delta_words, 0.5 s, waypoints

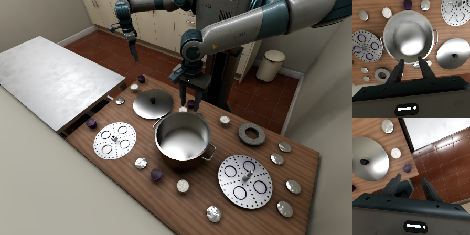R -292 589 952, 0 100 0, -43 0 91, 72. L 39 505 443, 0 100 0, -84 0 55, 50. Base. Camera 1586, -3 80 60, 100 4 0

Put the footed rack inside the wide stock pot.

R right 14 down 115 near 19 cw 29 L right 149 down 66 near 138 ccw 1 B500500500
